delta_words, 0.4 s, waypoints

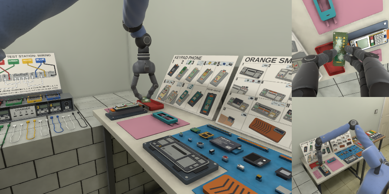R -14 222 909, -1 100 -1, -99 -1 -13, 20, tips 0 -21 177, 15 22 178, -15 21 179. Base. Camera 303, -1 25 97, 100 3 0

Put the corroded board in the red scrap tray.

R right 23 down 8 away 64 tipaway 1 ccw 20 close 15t500504499i500498499m500497499 B500500500
